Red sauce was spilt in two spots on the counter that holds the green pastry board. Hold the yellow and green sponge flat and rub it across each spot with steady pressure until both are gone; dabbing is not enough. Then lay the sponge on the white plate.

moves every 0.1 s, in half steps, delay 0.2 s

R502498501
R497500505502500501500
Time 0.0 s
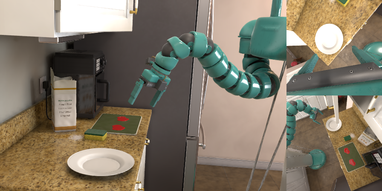C512 R499572547458590510566523571110e572537559

R485504512502498504500
R468510525506494506500
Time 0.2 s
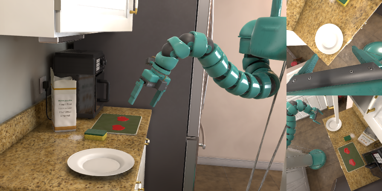C512 R499572548458590511566523572110e572537559

R449518539510492511500
R434526553513488513500
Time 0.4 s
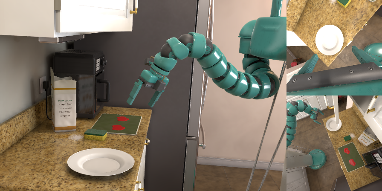C512 R496573550456589511564523573110e570539560

R423530562515486514490
R420530570515484514500e447556559
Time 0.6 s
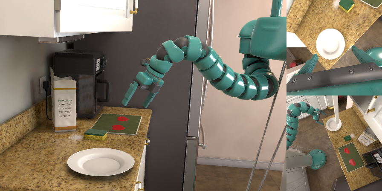C512 R489576555452586514561522576110e567542563

R425536573516482512500e441570574
R428540580514482511500e438574591
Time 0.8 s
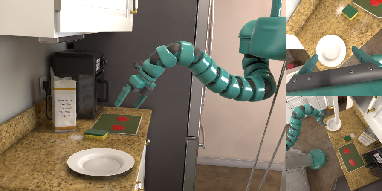C512 R478580564446583517554519582110e562547569

R434542582514482509500e438572603
R443542582513480506500e436572613
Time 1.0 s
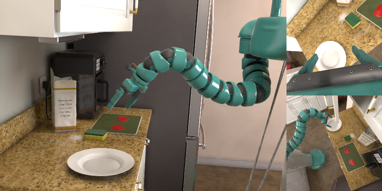C512 R473583570443580517550517585100e556555578

R451548582512480503500e443570613
R458548582510480504500e451566611
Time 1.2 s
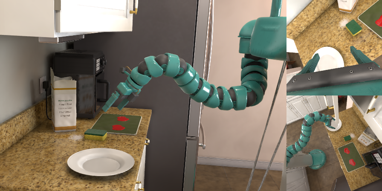C512 R465589581440578517542513590100e549562589

R465548582510480504500e467556605
R470550585509480501500e481544601
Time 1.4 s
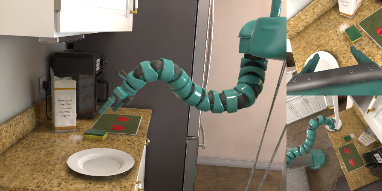C512 R462593587438577516537510592100e544569600

R475550588510480499500e488540599
R480552589510480499500e490548598
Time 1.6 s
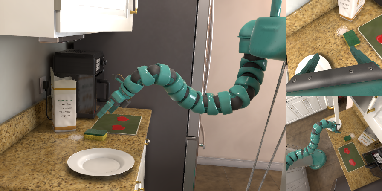C512 R458598596437576515530507595100e542574610

R487550581507482500500
R490538565504484500500
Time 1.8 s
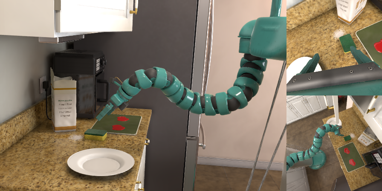C512 R456605608436576513522502598100e541579621

R496526547504490500500
R500514526503494499500
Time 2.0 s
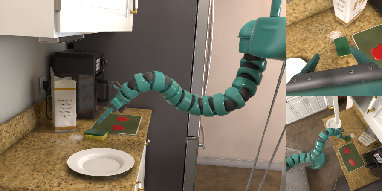C512 R455608613435576511517501598100e542582629

R501504510
hold
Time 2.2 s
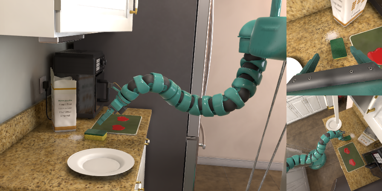C512 R455610617435576510515500599100e542583632

hold
hold
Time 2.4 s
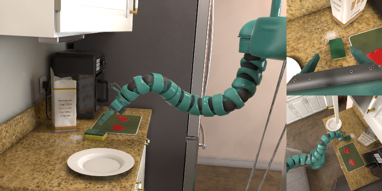C512 R454611617435576510515500599100e542583633

hold
hold
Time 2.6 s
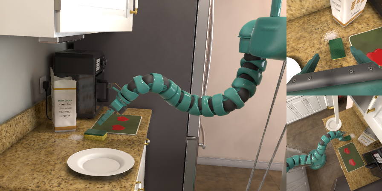C512 R454610617435576510515500599100e542583633

R502498497
R503496495
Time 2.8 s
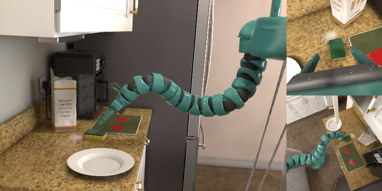C512 R454610617435576510515500599100e542583633

hold
hold
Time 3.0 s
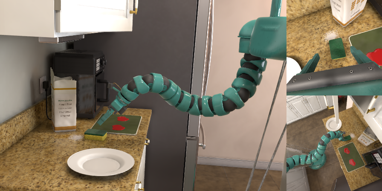C512 R455610617435576510515500599100e542583632

hold
R497506501
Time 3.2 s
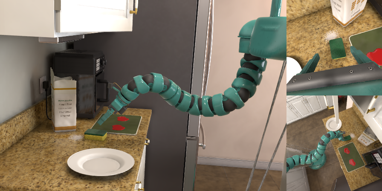C512 R455610617435576510515500599100e542583632

R493516503
R487532506
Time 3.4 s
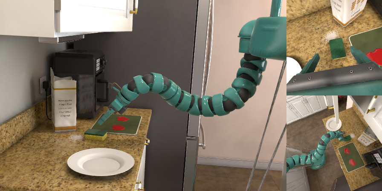C512 R454611617435576510515500599100e542583632

R481544507
R476552508
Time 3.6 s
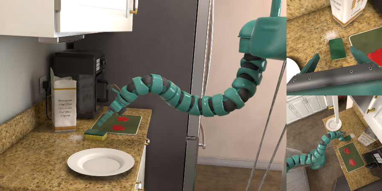C512 R453614618436576510515500599100e542585632

R474556507
R475550506
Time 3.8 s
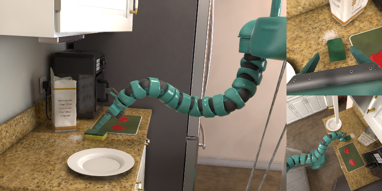C512 R449621619436576510515500599100e541587631

R482540503499500502460
R487528501501500503460
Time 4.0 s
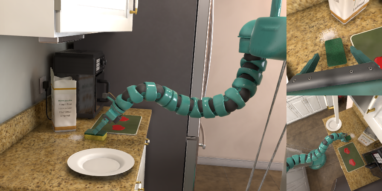C512 R447625620436576510515500599100e540590629

R493520500502500501460
R497510498502500501460
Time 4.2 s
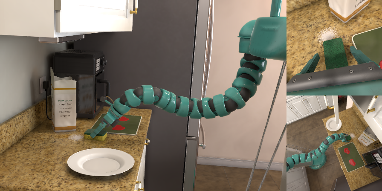C512 R446629620435576510515500599094e540591628

R499502497500500500480
hold
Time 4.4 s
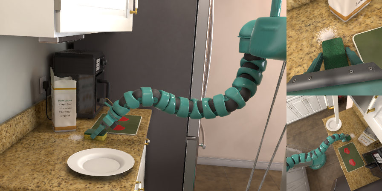C512 R445630620435576510515500599061e540591627

hold
R501500498500500500497
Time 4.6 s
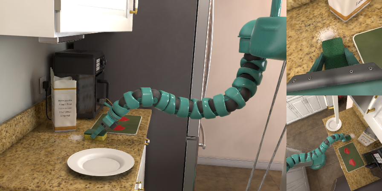C512 R445630620435576510515500599053e540591627

hold
hold
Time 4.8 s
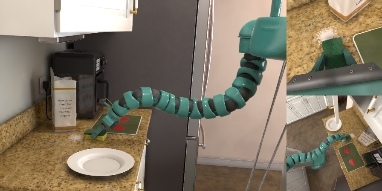C512 R445630620435576510515500599052e540591627

R503488499
R506474506
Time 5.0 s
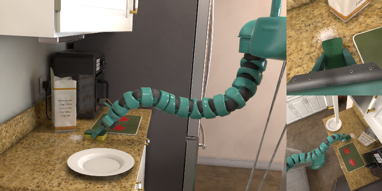C512 R445630620435576510515500599052e540591627

R517458525500506500500
R531450548500514500500
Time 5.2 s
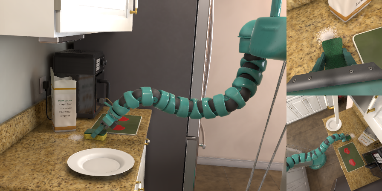C512 R445628620435576510515500599052e540590628

R545454571500518500500
R555466589500520500500
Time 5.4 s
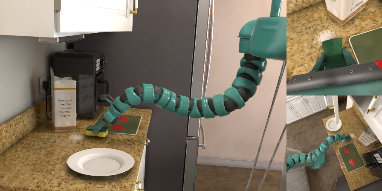C512 R448623625436576513519500598052e541589632

R561482595500520500500
R559494594500520500500
